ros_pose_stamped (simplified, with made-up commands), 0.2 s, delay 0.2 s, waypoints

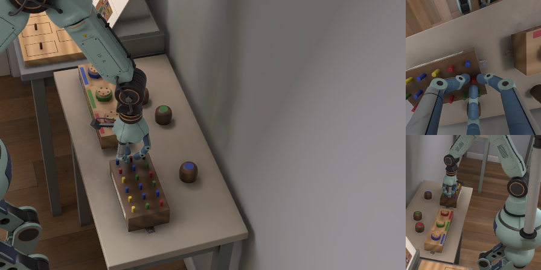R 381 -126 86, -1 0 -100, 74 68 -1, 16, tips 0 -16 147, 14 8 147, -13 8 146. Base. Camera 84 -1274 1427, 28 63 -72, 94 -33 7
pose: {position: {x: 0.3805, y: -0.1264, z: 0.0858}, orientation: {x: -0.402, y: -0.916, z: 0.002, w: 0.005}}
gripper: {position: 0.0157}
thumb: {thumb_x: 0.0000, thumb_y: -0.0161, thumb_z: 0.1466}
index: {index_x: 0.0137, index_y: 0.0080, index_z: 0.1466}
middle: {middle_x: -0.0134, middle_y: 0.0079, middle_z: 0.1463}
base: {forward: 0.0000, left: 0.0000, turn_left: 0.000}

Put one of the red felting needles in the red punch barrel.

pose: {position: {x: 0.3805, y: -0.1262, z: 0.0796}, orientation: {x: -0.402, y: -0.916, z: 0.002, w: 0.004}}
gripper: {position: 0.0154}
thumb: {thumb_x: 0.0000, thumb_y: -0.0156, thumb_z: 0.1468}
index: {index_x: 0.0135, index_y: 0.0080, index_z: 0.1465}
middle: {middle_x: -0.0137, middle_y: 0.0082, middle_z: 0.1465}
base: {forward: -0.0001, left: 0.0002, turn_left: 0.000}
